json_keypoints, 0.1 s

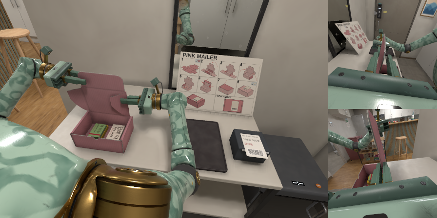R 563 -74 176, 0 100 -8, 99 1 10, 5. L 557 70 258, 1 -99 -11, -99 0 -10, 24. Base. Camera 13 -288 597, 78 7 -63, 13 -99 5
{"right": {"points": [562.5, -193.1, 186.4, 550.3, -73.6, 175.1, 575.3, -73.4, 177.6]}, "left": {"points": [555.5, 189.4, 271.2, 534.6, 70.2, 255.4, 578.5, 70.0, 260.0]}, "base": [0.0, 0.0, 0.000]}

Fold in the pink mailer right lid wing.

{"right": {"points": [562.3, -193.3, 186.6, 553.1, -73.8, 175.6, 573.0, -73.7, 177.7]}, "left": {"points": [556.9, 220.8, 271.0, 536.0, 101.6, 255.3, 580.0, 101.5, 259.9]}}
